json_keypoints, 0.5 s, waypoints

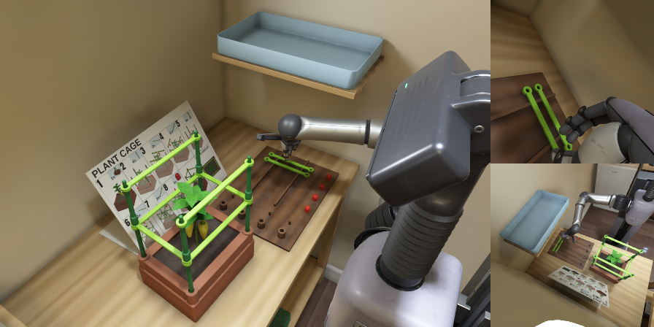R 447 -475 905, 0 0 -100, 28 -96 0, 16, tips 13 25 104, 20 53 105, 6 54 105, -8 33 55. Base. Camera 87 392 1657, 39 -65 -65, -85 -52 1
{"arm": {"points": [447.0, -474.8, 1025.5, 441.7, -458.3, 905.4, 451.8, -492.5, 905.6], "thumb": [13.0, 25.3, 104.4], "index": [20.2, 53.4, 105.4], "middle": [5.7, 53.6, 105.1], "ring": [-7.9, 33.3, 55.3]}, "base": [0.0, 0.0, 0.000]}

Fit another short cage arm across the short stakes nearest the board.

{"arm": {"points": [474.9, -583.0, 937.9, 475.1, -564.9, 817.9, 474.8, -601.0, 817.9], "thumb": [13.0, 24.8, 104.4], "index": [20.3, 53.5, 105.4], "middle": [5.6, 53.4, 105.0], "ring": [-7.9, 32.9, 55.7]}}
